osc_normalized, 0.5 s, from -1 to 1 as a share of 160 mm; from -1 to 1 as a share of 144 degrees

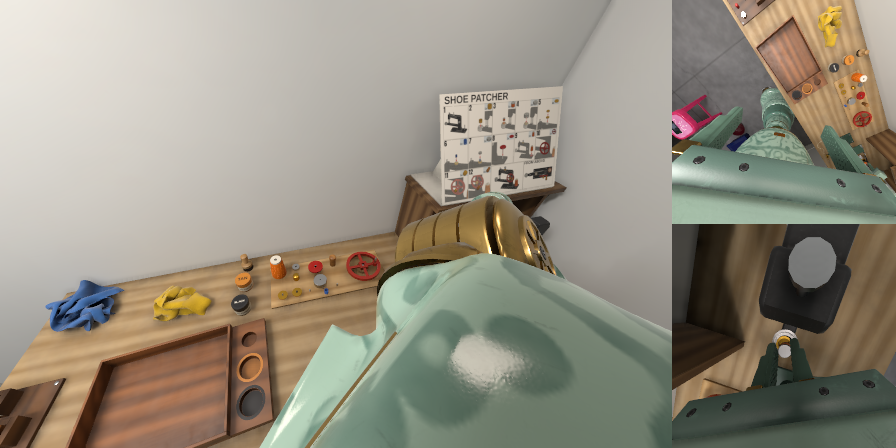R -31 -673 917, -5 -25 -97, -96 27 -2, 18. L 410 37 1367, 0 0 -100, 0 -100 0, 110. Base. Head -60 42. Camera 86 -73 1448, 37 -64 -67, -87 -50 0

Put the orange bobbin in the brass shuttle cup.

[0.001, -0.018, -0.042, 0.000, 0.000, 0.000, 0.76, 0.000, 0.000, 0.000, 0.000, 0.000, 0.000, -1.00, 0.000, 0.000, 0.000, 0.000, 0.000]
